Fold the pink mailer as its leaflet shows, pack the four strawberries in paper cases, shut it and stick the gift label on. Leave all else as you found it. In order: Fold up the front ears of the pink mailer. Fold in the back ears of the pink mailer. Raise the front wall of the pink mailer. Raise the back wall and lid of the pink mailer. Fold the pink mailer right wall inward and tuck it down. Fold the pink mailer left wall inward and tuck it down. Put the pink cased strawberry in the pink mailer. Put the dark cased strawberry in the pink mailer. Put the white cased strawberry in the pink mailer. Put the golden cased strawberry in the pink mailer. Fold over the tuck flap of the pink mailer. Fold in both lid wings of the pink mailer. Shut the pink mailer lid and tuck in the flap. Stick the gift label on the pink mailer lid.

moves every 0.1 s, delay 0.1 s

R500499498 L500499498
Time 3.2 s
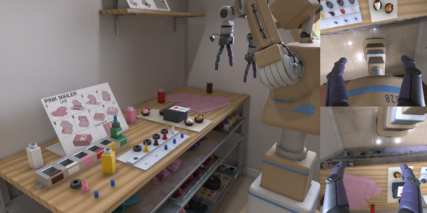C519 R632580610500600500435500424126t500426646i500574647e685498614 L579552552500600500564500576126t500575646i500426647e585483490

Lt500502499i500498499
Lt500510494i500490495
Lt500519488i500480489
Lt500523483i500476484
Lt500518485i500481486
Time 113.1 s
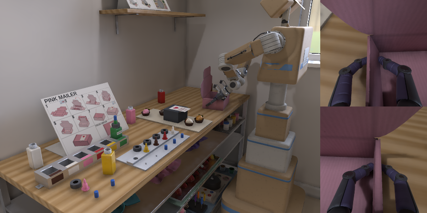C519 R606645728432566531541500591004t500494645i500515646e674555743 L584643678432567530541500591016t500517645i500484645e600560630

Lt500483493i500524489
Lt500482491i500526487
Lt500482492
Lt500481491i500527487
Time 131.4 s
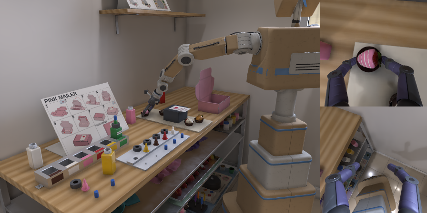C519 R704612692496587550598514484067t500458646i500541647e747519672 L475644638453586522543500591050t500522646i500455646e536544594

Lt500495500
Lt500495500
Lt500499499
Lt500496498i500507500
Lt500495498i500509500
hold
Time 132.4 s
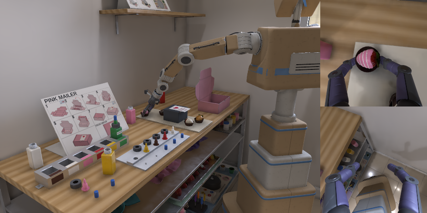C519 R704612692496587550598514484067t500458646i500541647e747519672 L476641638453586522542500591045t500519646i500457647e535540590

L511452496500500499500
L522452497498501497500
L533457498496503494500
L543466501495504491500
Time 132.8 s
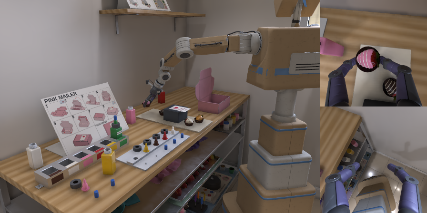C519 R704612692496587550598514484067t500458646i500541647e747519672 L482623637456587522543500590044t500518646i500458647e533532578

L550476502494505488500
L554482502493505488500
L556486502494505490500
L558490503496506493500
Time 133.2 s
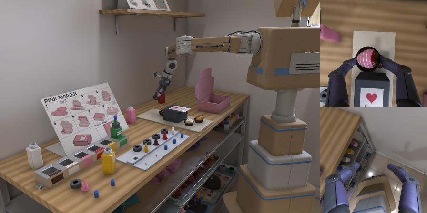C519 R704612692496587550598514484067t500458646i500541647e747519672 L502614638470594517550500587044t500518646i500458647e533530576

L558493502498506496500
L559496501499506498500
L560498502500506499500
L559499502500506499500
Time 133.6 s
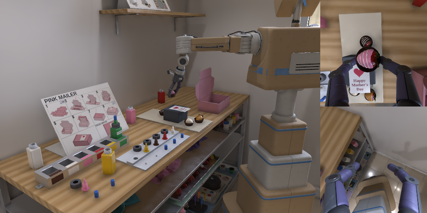C519 R704612692496587550598514484067t500458646i500541647e747519672 L526612639475595517557500582044t500518646i500458647e533530578

L560499502500506499500e501495530
L560499502499506499500e503493539
L559499503499506499500e508489548
L558501507499506499500e515485559
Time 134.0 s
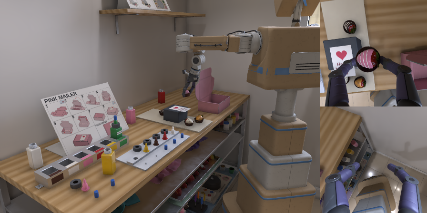C519 R704612692496587550598514484067t500458646i500541647e747519672 L550612641477595519564500577044t500518646i500458647e534527593

L557501513500506500500e524479568
L551502522502506502500e533484570
L547503531504507503500e541487567
L541507538504507503500e543494557
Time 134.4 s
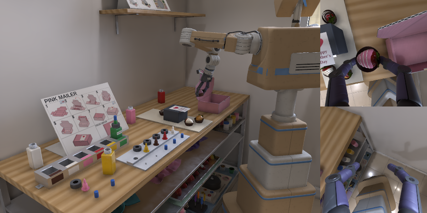C519 R704612692496587550598514484067t500458646i500541647e747519672 L571613648477595523570500571044t500518646i500458647e547520621

L536508543505506503500e543499547
L531508546506506504500
L530507548506506504500
L529508548506506504500
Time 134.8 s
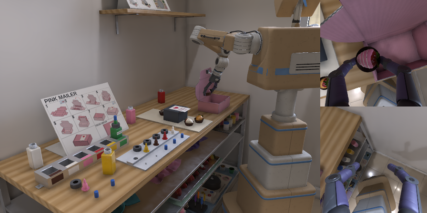C519 R704612692496587550598514484067t500458646i500541647e747519672 L585617667474591532576500565044t500518646i500458647e564522638

L529508547506506504500
L529508548506506504500
L527507545506506504500
L517504528
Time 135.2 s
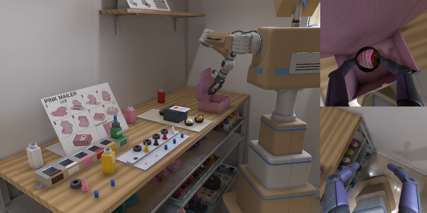C519 R704612692496587550598514484067t500458646i500541647e747519672 L596621687471587540581500558044t500518646i500458647e579527646

L507500510502502501500
hold
hold
hold
